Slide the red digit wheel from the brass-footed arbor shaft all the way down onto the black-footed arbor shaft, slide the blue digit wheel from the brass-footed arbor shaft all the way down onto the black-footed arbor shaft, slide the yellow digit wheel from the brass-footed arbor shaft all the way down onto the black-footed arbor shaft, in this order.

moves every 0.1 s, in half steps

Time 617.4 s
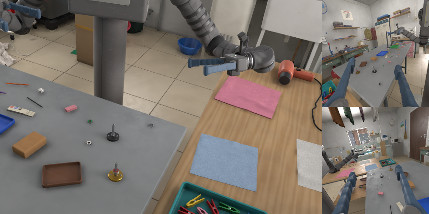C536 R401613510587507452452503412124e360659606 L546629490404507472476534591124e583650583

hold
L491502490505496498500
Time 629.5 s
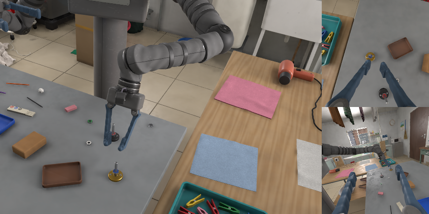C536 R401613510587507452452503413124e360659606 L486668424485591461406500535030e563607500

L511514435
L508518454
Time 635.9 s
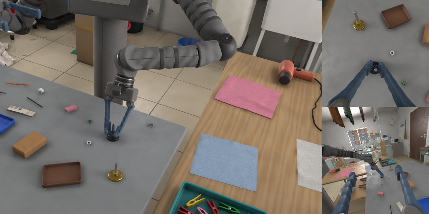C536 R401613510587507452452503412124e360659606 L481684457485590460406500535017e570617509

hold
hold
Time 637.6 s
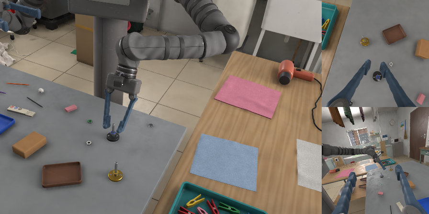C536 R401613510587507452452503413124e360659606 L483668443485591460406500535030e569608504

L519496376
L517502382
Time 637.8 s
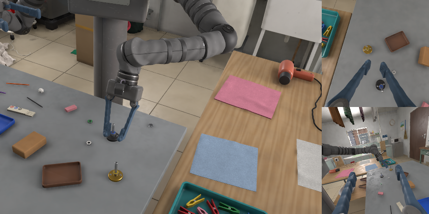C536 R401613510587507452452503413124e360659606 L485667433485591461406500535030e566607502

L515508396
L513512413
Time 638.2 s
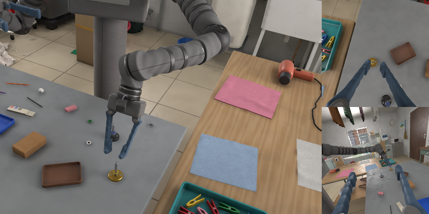C536 R401613510587507452452503413124e360659606 L487669419485591461406500535030e560607499

L505530472
L501544486
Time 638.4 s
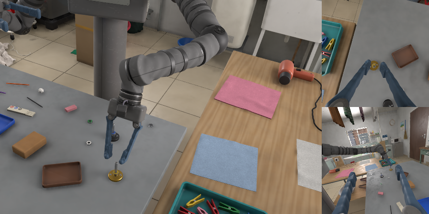C536 R401613510587507452452503412124e360659606 L488671415485591461406500535030e558608498

L500560496
L500570500
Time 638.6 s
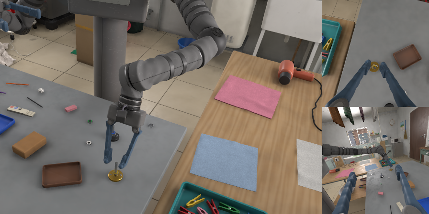C536 R401613510587507452452503412124e360659606 L488674414485591460406500535030e557610498

L502564501
L500550500
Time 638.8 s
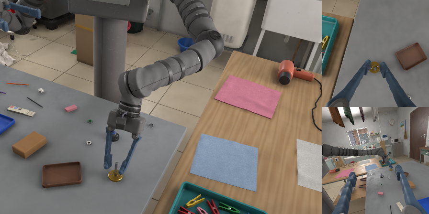C536 R401613510587507452452503412124e360659606 L488680414485591460406500535030e556613499

L500532500
L499520502
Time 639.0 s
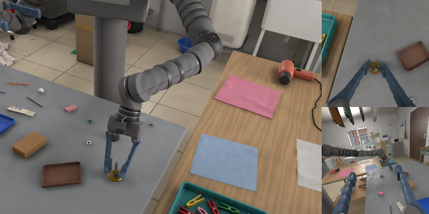C536 R401613510587507452452503412124e360659606 L488684414485591460406500535030e555615500

hold
hold
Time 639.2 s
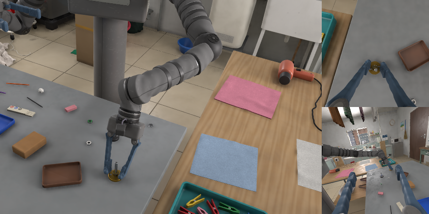C536 R401613510587507452452503412124e360659606 L488685414485590460406500535030e555615500

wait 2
L500500500500500500470
hold
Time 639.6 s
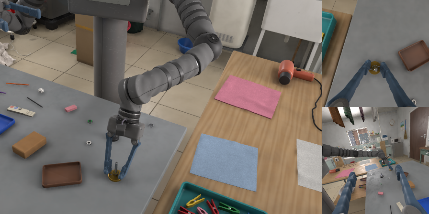C536 R401613510587507452452503412124e360659606 L488685414485590460406500535030e555615500

hold
hold
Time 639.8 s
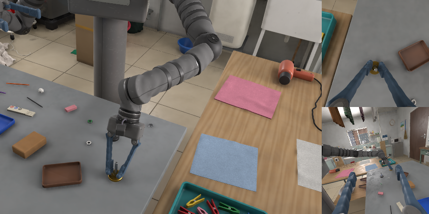C536 R401613510587507452452503412124e360659606 L488685414485590460406500535018e555615500

hold
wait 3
L500492500
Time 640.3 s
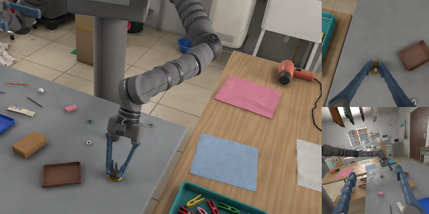C536 R401613510587507452452503412124e360659606 L488685414485590460406500535017e555615500

L500482500
L500464500
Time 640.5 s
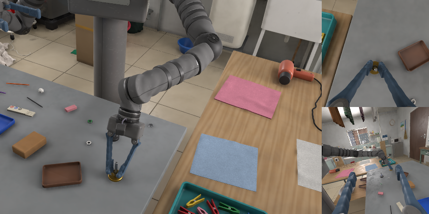C536 R401613510587507452452503412124e360659606 L488684414485590460406500535017e556615500

L500450500
L500436500
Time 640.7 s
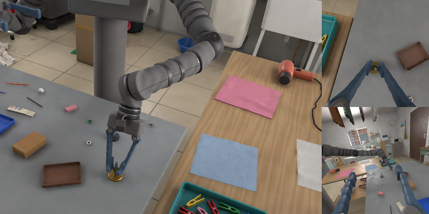C536 R401613510587507452452503412124e360659606 L488681414485590460406500535017e556613499

L499430502
L497436518
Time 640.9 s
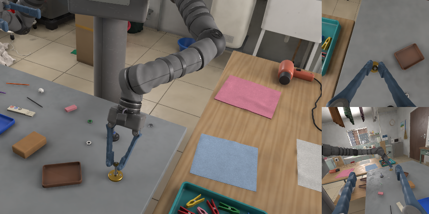C536 R401613510587507452452503412124e360659606 L488675414485590460406500535017e558610499

L495452541502500501500
L491468572
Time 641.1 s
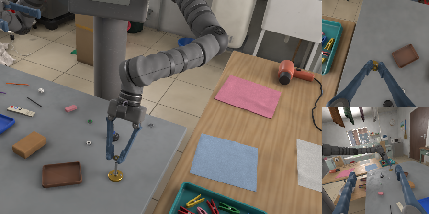C536 R401613510587507452452503412124e360659606 L488670417485590460406500535017e559608499

L486478595
L483486614
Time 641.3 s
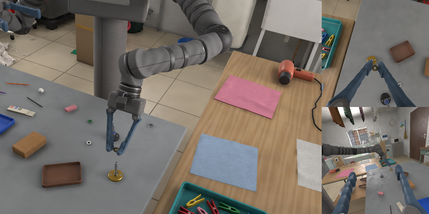C536 R401613510587507452452503412124e360659606 L487668424485590460406500535017e563607500

L484492623
L484500623
